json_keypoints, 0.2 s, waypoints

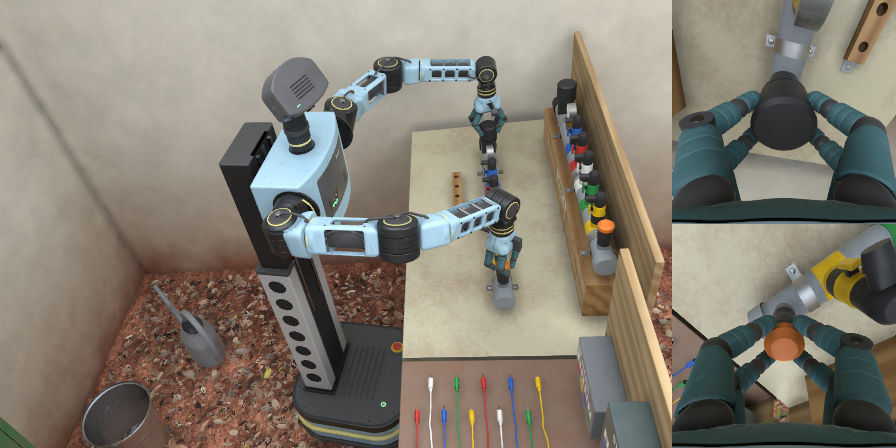R 548 -27 141, 0 0 -100, 42 91 0, 13, tips 19 -14 130, 19 16 130, -19 15 130, -19 -15 131. L 450 575 154, 0 0 -100, -93 -38 0, 40, tips 19 28 130, 19 -28 131, -19 -28 131, -19 28 131. Base. Camera 657 -1132 1380, -33 66 -67, 94 27 -20
{"right": {"points": [547.7, -26.5, 260.9, 540.6, -42.1, 141.0, 554.6, -11.9, 140.9], "thumb": [18.8, -13.9, 130.4], "index": [18.6, 15.6, 130.4], "middle": [-18.6, 15.2, 130.3], "ring": [-18.6, -14.9, 130.6]}, "left": {"points": [450.1, 575.2, 274.5, 422.2, 564.1, 154.5, 477.4, 586.6, 154.4], "thumb": [18.8, 27.6, 130.3], "index": [18.6, -28.1, 130.6], "middle": [-18.6, -27.9, 130.7], "ring": [-18.6, 27.8, 130.6]}, "base": [0.0, 0.0, 0.000]}

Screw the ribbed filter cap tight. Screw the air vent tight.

{"right": {"points": [547.7, -26.2, 261.4, 543.3, -35.8, 141.5, 551.6, -17.6, 141.4], "thumb": [18.9, -1.9, 125.9], "index": [18.6, -3.5, 122.4], "middle": [-18.6, -2.9, 122.3], "ring": [-18.6, 4.2, 121.6]}, "left": {"points": [450.6, 575.2, 274.6, 429.4, 567.2, 154.7, 471.3, 583.4, 154.6], "thumb": [18.1, 12.5, 126.4], "index": [18.6, -4.8, 123.0], "middle": [-18.6, -4.5, 123.0], "ring": [-18.6, 4.3, 123.3]}}
